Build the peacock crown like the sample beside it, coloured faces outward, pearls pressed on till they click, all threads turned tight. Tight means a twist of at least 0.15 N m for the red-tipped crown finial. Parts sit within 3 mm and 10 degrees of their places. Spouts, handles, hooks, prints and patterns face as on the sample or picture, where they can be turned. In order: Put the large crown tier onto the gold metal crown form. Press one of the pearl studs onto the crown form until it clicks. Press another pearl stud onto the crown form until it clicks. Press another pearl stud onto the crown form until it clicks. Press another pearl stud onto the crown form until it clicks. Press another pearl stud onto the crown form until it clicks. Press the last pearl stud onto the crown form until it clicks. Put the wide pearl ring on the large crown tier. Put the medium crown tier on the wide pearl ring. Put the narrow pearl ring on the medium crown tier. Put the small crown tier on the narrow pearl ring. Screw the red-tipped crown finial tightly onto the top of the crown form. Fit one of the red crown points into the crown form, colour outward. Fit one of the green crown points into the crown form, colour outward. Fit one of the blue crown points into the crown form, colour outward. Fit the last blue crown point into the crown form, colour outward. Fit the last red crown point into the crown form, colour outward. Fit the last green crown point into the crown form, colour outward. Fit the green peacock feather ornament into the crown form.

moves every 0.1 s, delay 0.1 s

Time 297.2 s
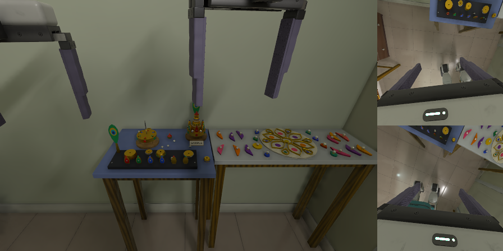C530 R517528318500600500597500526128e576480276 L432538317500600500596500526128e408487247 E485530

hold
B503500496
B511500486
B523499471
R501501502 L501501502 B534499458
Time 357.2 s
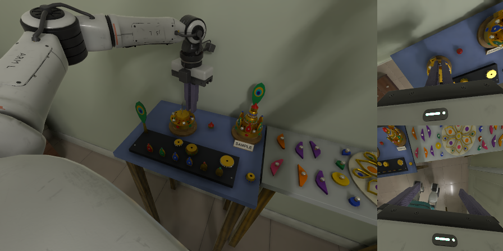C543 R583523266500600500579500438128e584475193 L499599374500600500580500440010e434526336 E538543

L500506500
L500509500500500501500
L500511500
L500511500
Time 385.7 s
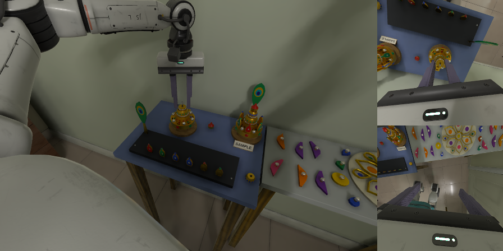C543 R583523266500600500579500438128e585475193 L491588368500600500400500499032e425517332 E538543

L521487477500494500500
L529504467500491500500
L533513464500490500500
L534513464500490500500
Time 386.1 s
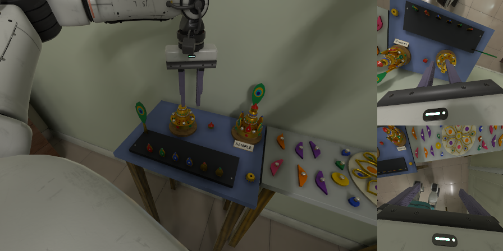C543 R583523266500600500579500438128e585475193 L500583358500600500401500490035e429513332 E538543

L533513463499490500500e526492501
L533513463499490500500
L533512463500490499500
L533513463500490499500
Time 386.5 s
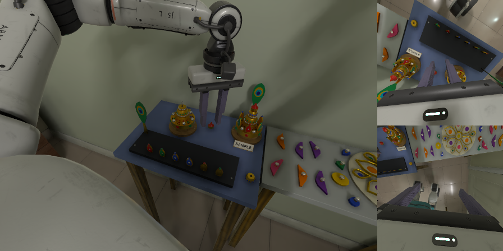C543 R583523266500600500579500438128e585475193 L515588342499600500403499475035e441510333 E538543

L533512464499490499500
L533513464499490500500
L533513464500490500500
L532515465500490499500e538498491
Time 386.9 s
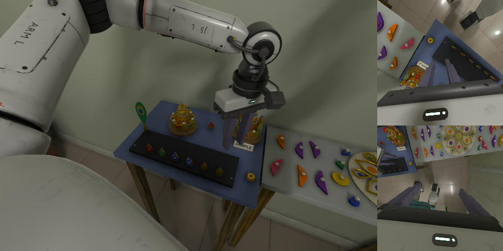C543 R583523266500600500579500438128e585475193 L530594326500600500408500460035e457509332 E538543

L525521474500492499500
L516527483500495499500
L507523491
L502515498
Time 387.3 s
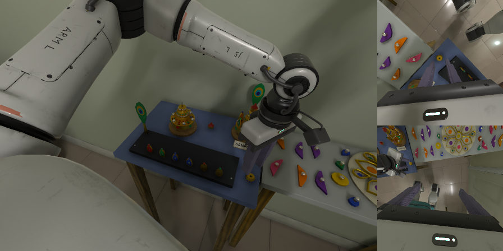C543 R583523266500600500579500438128e585475193 L541604314500600500414500449035e471511329 E538543

L500507500
hold
hold
hold
hold
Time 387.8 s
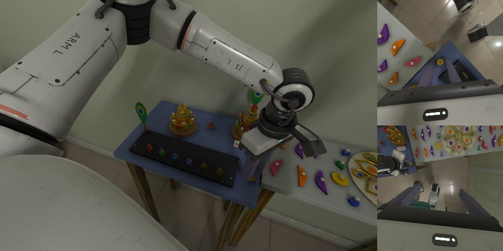C543 R583523266500600500579500438128e585475193 L541608313500600500414500449035e473513329 E538543

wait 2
L500507500
L500514500500500501500
L500514500
L500509500
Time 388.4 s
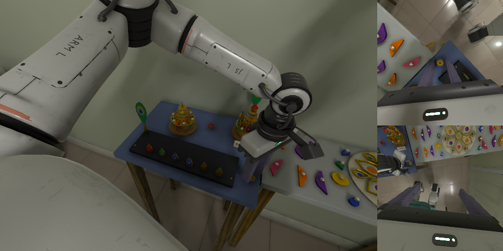C543 R583523266500600500579500438128e585475193 L541610313500600500414500449035e474514329 E538543

L500504500
hold
hold
L500500500500500500487
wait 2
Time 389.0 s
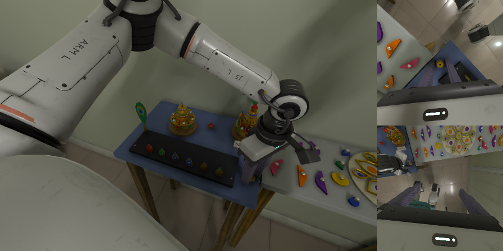C543 R583523266500600500579500438128e585475193 L541613313500600500414500449035e474515329 E538543

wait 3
L500500500500500500495
hold
hold
L500492500
L498483502500499500500
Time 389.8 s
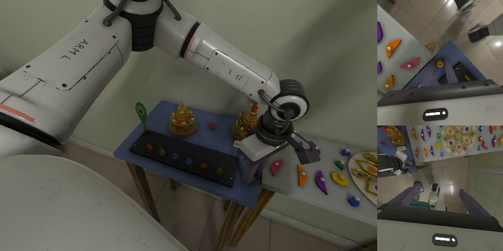C543 R583523266500600500579500438128e585475193 L541613313500600500414500449026e474515329 E538543

L489477512499497500500
L478475524499494500500
L471477532500491500500
L467481536500490500500
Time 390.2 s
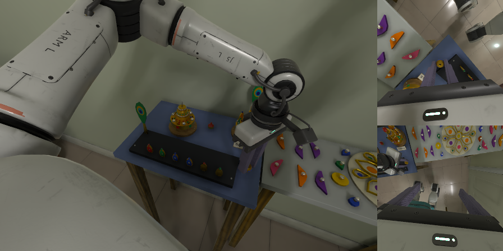C543 R583523266500600500579500438128e585475193 L538605317500600500416500446026e466511331 E538543

L466482537500491501500
L466482537500491501500
L467482537500490501500e466496499
L467482537500490501500e469496497
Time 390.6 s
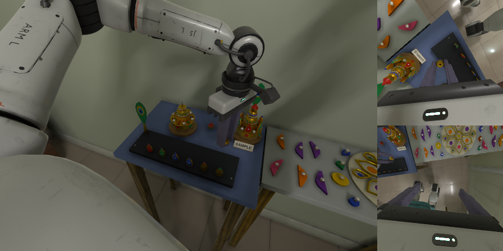C543 R583523266500600500579500438128e585475193 L521595335500600499425500433026e448510333 E538543

L467482537501490501500
L466482537501490500500
L466482537500491500500
L467483536500491501500
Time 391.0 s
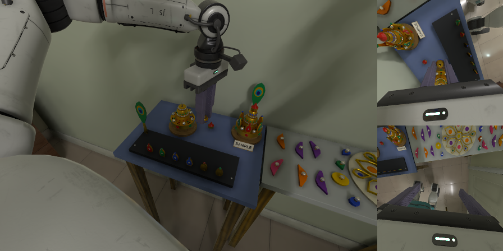C543 R583523266500600500579500438128e585475193 L506587351501600499437500423026e434509331 E538543

L470485533501491501500e484509500
L475487529501492501500e487508500
L483497518e494504500
L493506508500498500500
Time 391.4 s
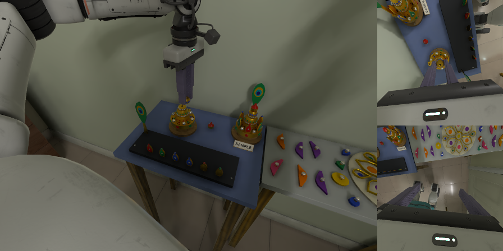C543 R583523266500600500579500438128e585475193 L493580366500600499448500415026e426512331 E538543

L498506503
hold
hold
hold
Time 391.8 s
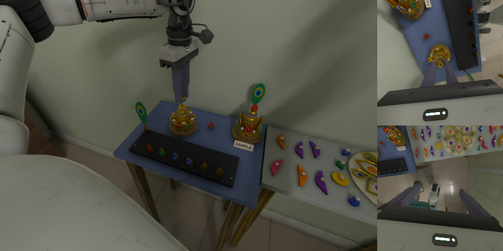C543 R583523266500600500579500438128e585475193 L491582368500600499449500414026e426513331 E538543

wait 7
L501503499
L501506499
L500507500
L499507501
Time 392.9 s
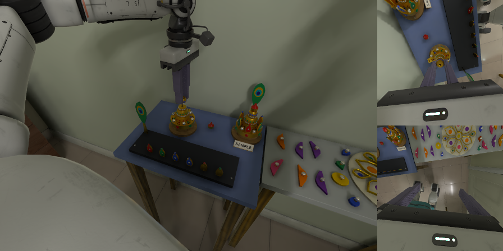C543 R583523266500600500579500438128e585475193 L491583368500600499449499414026e426514331 E538543

L500510500
L500513500
L500510500
L500507500
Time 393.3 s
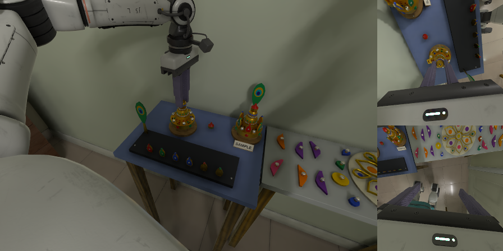C543 R583523266500600500579500438128e585475193 L491587368500600499449500414026e425515332 E538543

hold
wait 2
L500501500500500500510
L500501500500500500506
hold
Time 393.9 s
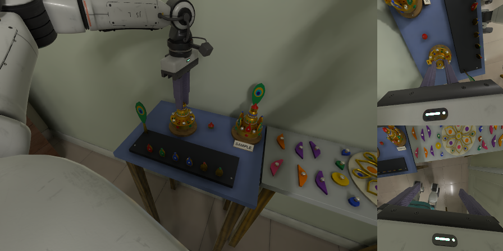C543 R583523266500600500579500438128e585475193 L491589368500600499449500414026e425516332 E538543

hold
hold
hold
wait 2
L500493500
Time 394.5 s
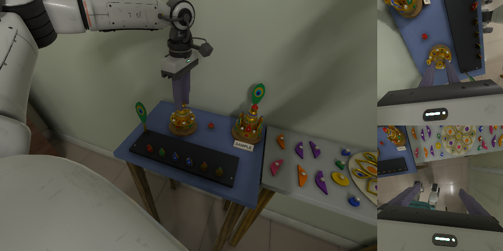C543 R583523266500600500579500438128e585475193 L491589368500600499449500414032e425516332 E538543

L501485500
L508478499501501500500
L516479499501502501500
L527499499500503501500
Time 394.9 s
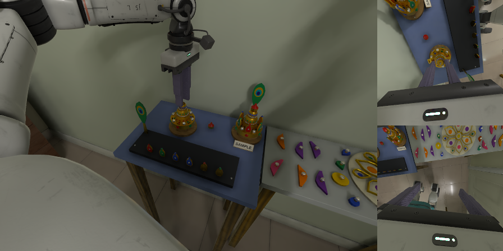C543 R583523266500600500579500438128e585475193 L492585368500600500449500414032e426514331 E538543

L536522498499504500500
L540532499500505500500
L539532499501505500500e537507505
L532532498500504499500
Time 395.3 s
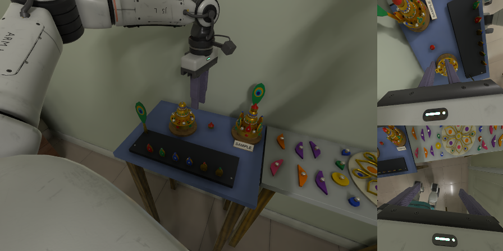C543 R583523266500600500579500438128e585475193 L507589367499600499444499417032e440515334 E538543

L523531499500503499500
L513524500
L505515500
L500507500
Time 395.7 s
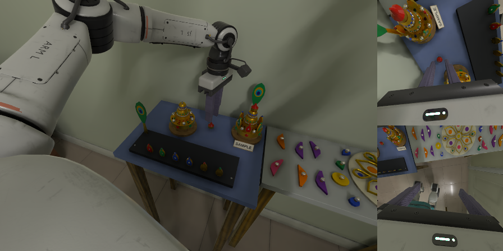C543 R583523266500600500579500438128e585475193 L518602366499600499440499420032e451519336 E538543

hold
hold
hold
hold
hold
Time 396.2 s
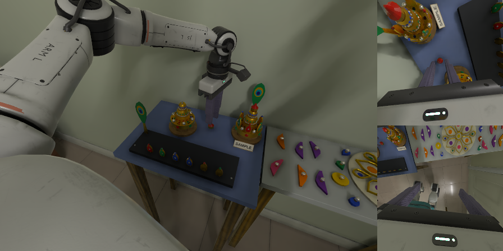C543 R583523266500600500579500438128e585475193 L518604367500600500440500420032e451520336 E538543

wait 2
L500506500
L500512500
L500518500
L500519500
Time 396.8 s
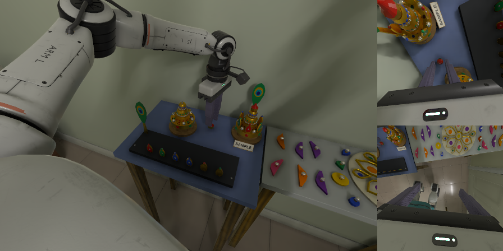C543 R583523266500600500579500438128e585475193 L518607367500600500440500420032e451521336 E538543

L501514500
L500508500
hold
hold
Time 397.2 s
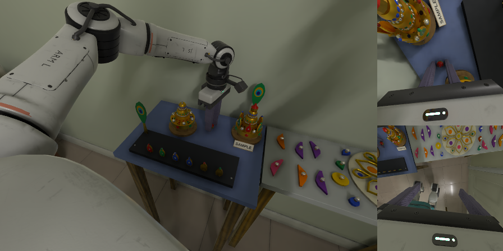C543 R583523266500600500579500438128e585475193 L518613367500600500440500420032e452524337 E538543

L500500500500500500485
hold
hold
hold
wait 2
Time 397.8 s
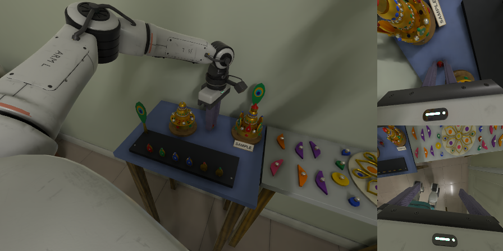C543 R583523266500600500579500438128e585475193 L518613367500600500440500420022e452524337 E538543

L500500500500500500494
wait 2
L500492500
L500482500
L500468500
L497459500500498500500
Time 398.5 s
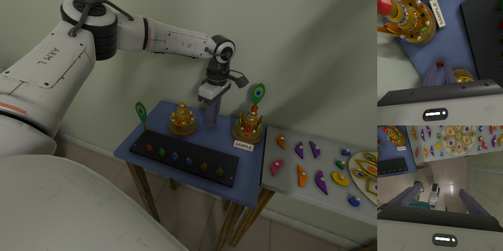C543 R583523266500600500579500438128e585475193 L518609367500600500440500420022e452522336 E538543

L489460500500492500500
L482466500500487500500
L477475501500485500500
L475483501499483501500e479489495
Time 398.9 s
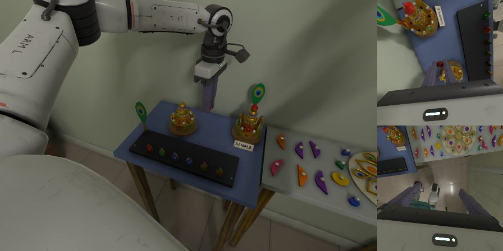C543 R583523266500600500579500438128e585475193 L512591367501600501452501412022e446515335 E538543

L475487502499482501500
L475487502500482500500
L475487501500483500500
L476486501500483500500
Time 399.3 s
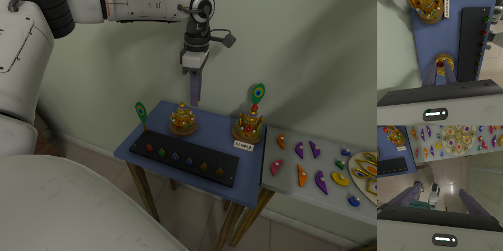C543 R583523266500600500579500438128e585475193 L502585367500600500474500403022e435512333 E538543

L478488501499484501500
L481491501499487501500
L488499501500492500500
L495506500500496500500
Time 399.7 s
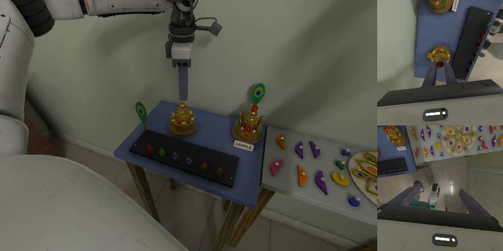C543 R583523266500600500579500438128e585475193 L493580368500600500498500400022e427511331 E538543

L499507500
L500503500
hold
hold
hold
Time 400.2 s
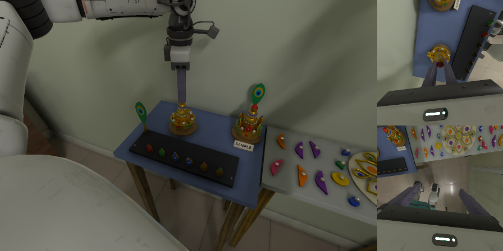C543 R583523266500600500579500438128e585475193 L491582368500600500501500400022e426512331 E538543

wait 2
L500502500
L500505500
L500506500
L500505501
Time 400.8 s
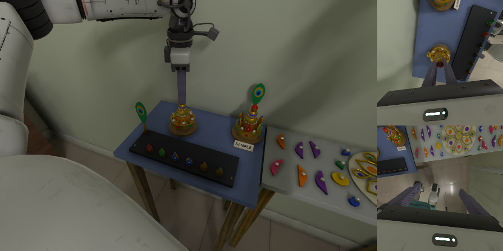C543 R583523266500600500579500438128e585475193 L491583368500600500501500400022e426512331 E538543

L500504501
L500504500
hold
hold
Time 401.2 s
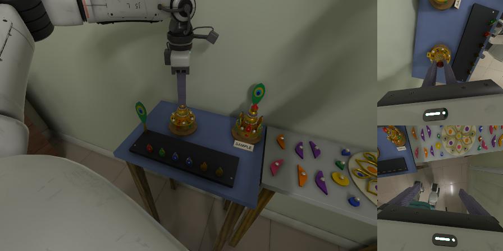C543 R583523266500600500579500438128e585475193 L491585368500600500501500400022e426513331 E538543

L500501500501522500500
L500501500501545500500
L500501500500552500500e499502500
L500501500500553500500
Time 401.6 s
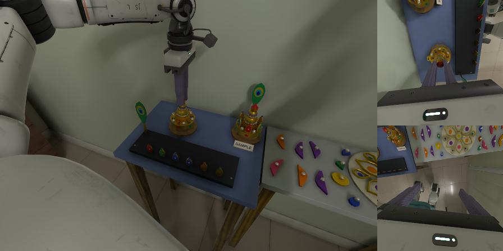C543 R583523266500600500579500438128e585475193 L491585368500600500459500409022e426514331 E538543

L500501500500553500500
L500501500500553500500
L500501500500553499500
L501501500500553499500e499502501
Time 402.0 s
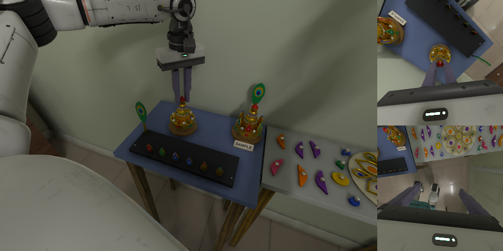C543 R583523266500600500579500438128e585475193 L491585368500600500406500467022e425515332 E538543

L501501500500553500500
L501500500500553499500
L501500500500552499500
L501500500500552499500
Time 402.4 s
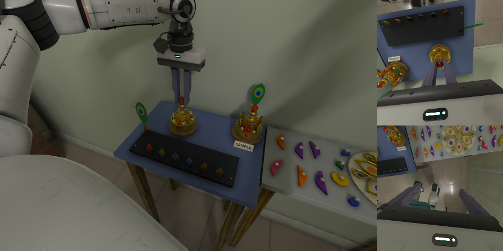C543 R583523266500600500579500438128e585475193 L491585368500600500407500537022e425517332 E538543

L501500500500553500500e500502500
L501500500500553500500
L501500500500553500500
L501500500500553500500
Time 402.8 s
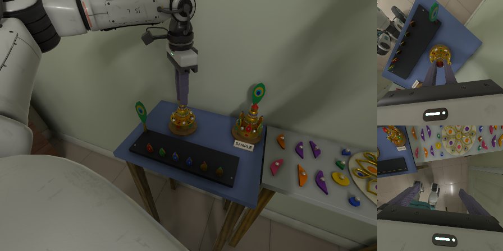C543 R583523266500600500579500438128e585475193 L491585368500600500472500596022e425518332 E538543

L501500500500553500500e500500500
L501500500500553500500
L501500500500552500500
L501500500500552500500
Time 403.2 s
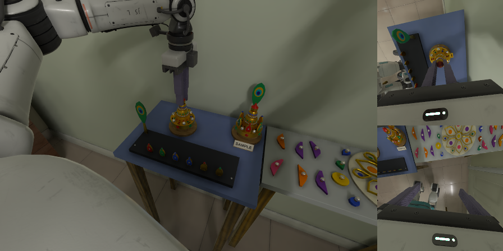C543 R583523266500600500579500438128e585475193 L491585368500600500550500587022e425520333 E538543

L501500500500553500500
L501500500500553500500e502500501
L501500500500553500500
L501500500500553500500
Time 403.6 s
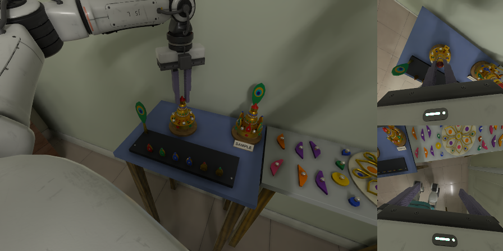C543 R583523266500600500579500438128e585475193 L491585368500600500594500533022e425521333 E538543

L501500500500553500500
L500500500500552500500e500500500
L500500500500552500500
L501500500500549500500
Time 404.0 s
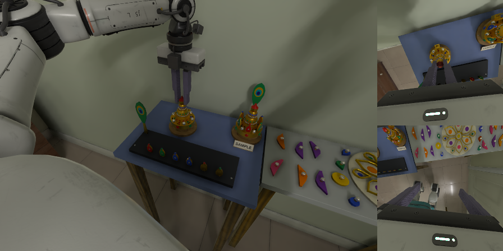C543 R583523266500600500579500438128e585475193 L491585368500600500584500446022e424522333 E538543

L501500500500530500500
L500500500500510500500
L500500500500502500500
hold
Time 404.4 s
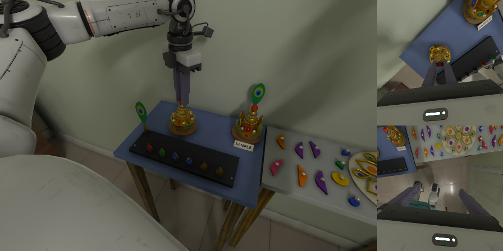C543 R583523266500600500579500438128e585475193 L491585368500600500559500419022e425523333 E538543

hold
L500500500500500500510
L500500500500500500507
hold
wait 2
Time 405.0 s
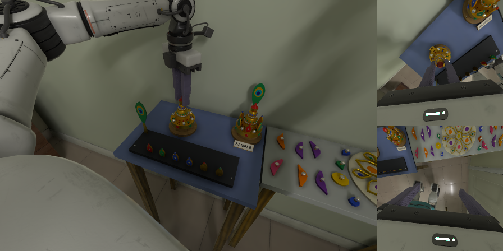C543 R583523266500600500579500438128e585475193 L491585368500600500558500419030e425523333 E538543

hold
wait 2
L500500500500478500500
L500500500500456500500
L500500500500449500500e500496499
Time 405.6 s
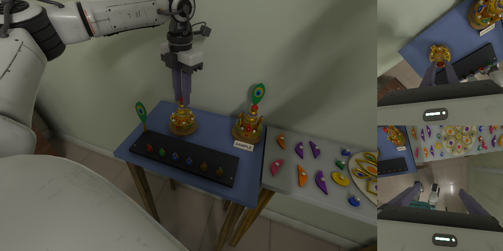C543 R583523266500600500579500438128e585475193 L491585368500600500576500435029e425523333 E538543

L500500500500449500500
L501500500500449500500
L501500500500449500500
L500500500500449500500e500495499
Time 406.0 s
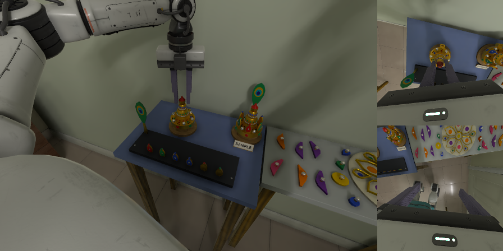C543 R583523266500600500579500438128e585475193 L491585368500600500600500497029e425522333 E538543

L500500500500449500500
L500500500500449500500
L500500500500448500500
L500500500500448500500e500497499
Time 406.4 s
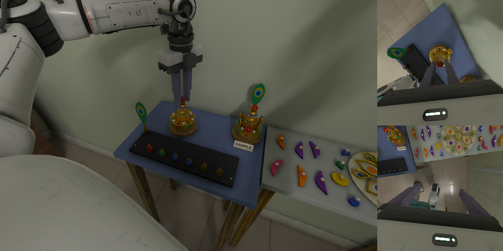C543 R583523266500600500579500438128e585475193 L491585368500600500565500576029e425521333 E538543

L500500500500449500500
L500500500500449500500
L500500500500449499500e499497499
L500500500500449499500
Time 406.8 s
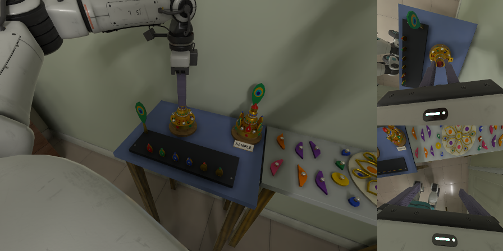C543 R583523266500600500579500438128e585475193 L491585368499600500502500600029e425520333 E538543

L500499500500449500500
L500500500500449500500e501495499
L500500500500449500500
L500500500500449500500
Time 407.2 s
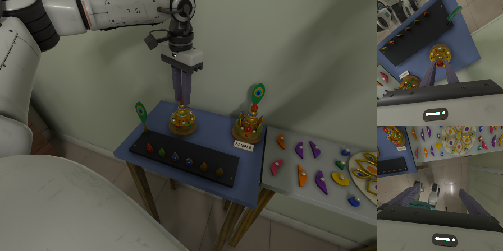C543 R583523266500600500579500438128e585475193 L491585368500600500424500565029e425518332 E538543

L500500500500448500500
L500500500500448500500e500494498
L500500500500449500500
L500500500500449500500
